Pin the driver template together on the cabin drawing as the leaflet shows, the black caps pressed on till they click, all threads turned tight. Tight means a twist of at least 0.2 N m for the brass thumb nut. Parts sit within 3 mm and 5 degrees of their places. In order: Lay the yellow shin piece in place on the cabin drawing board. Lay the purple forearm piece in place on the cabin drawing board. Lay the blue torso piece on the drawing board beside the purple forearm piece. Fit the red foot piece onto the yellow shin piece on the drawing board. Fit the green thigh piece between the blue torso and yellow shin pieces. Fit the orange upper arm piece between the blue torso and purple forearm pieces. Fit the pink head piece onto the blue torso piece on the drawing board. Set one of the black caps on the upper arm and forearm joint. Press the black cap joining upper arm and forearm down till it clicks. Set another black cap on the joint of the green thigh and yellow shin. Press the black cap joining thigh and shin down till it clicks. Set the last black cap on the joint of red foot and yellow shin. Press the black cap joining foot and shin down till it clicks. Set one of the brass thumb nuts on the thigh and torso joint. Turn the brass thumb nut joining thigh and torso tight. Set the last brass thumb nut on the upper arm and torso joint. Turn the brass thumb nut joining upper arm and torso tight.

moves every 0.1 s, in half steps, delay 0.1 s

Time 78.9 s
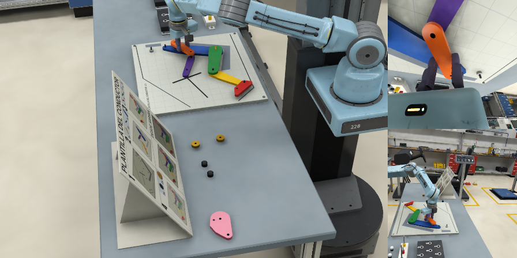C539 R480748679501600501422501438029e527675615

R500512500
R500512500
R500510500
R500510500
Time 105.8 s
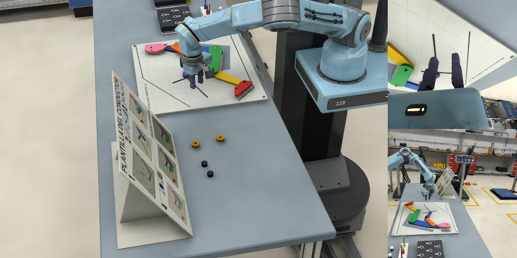C539 R492742605501600500431501427028e552653566

R507502377497534500500e552534433
R506500378499534498500
R505500381500534500500
R505500381500532500500
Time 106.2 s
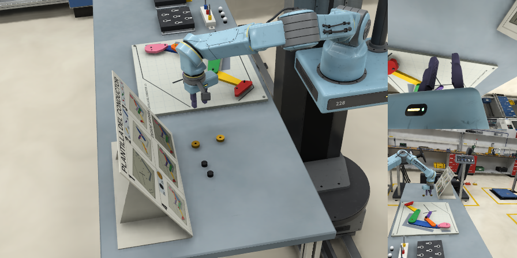C539 R493742579501600500415501448028e563661551

R506502378500532500500e541544454
R505502381500534500500e537546460
R507506382498534501500e532546466
R504512399498528501500e521544474
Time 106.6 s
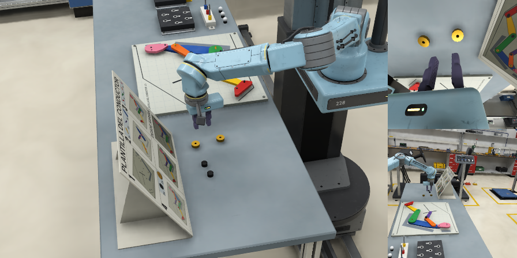C539 R494742552500600501404500471028e573669542

R503520425500522500500e511542482
R502526453500514500500
R500528480
R499516496
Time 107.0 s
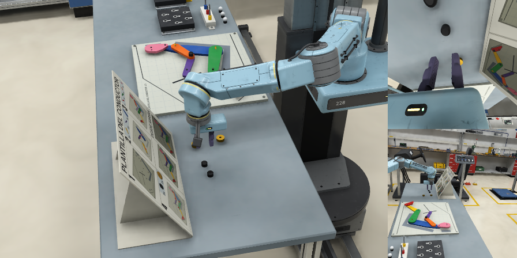C539 R495746538500600501401500484028e576679537

hold
R500500500
hold
R499502498
R500506487
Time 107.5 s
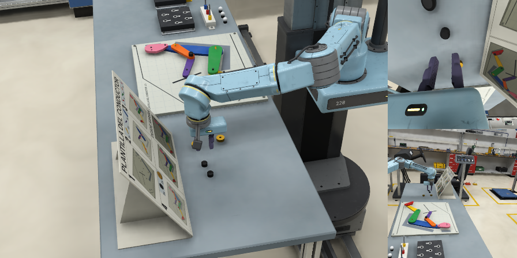C539 R495748537500600501401500484028e576680537

R500514477499500498500
R500522470
R500528470
R502530479
